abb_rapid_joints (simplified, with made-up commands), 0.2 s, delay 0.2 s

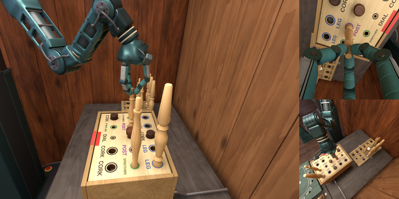R joints 33 36 102 16 -100 164, 512 -241 355, 0 0 -100, -99 14 0, 9, tips 0 -13 152, 10 6 153, -11 7 153. Torso joints 779. Base. Camera 486 -723 557, 16 88 -44, 99 -14 8
MoveAbsJ [32.6,36.1,102.0,15.7,-100.3,163.8], v10, fine, tool0;
g_MoveTo 9.2;
Set_thumb [0.0,-13.5,152.4];
Set_index [10.3,6.0,152.6];
Set_middle [-11.5,6.6,152.8];
Set_torso [779.2];
Set_base [0.0,0.0,0.0];

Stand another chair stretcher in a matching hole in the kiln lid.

MoveAbsJ [32.6,36.0,102.0,15.7,-100.2,163.8], v10, fine, tool0;
g_MoveTo 26.8;
Set_thumb [0.0,-22.1,152.1];
Set_index [18.8,11.2,152.4];
Set_middle [-18.8,10.8,152.6];
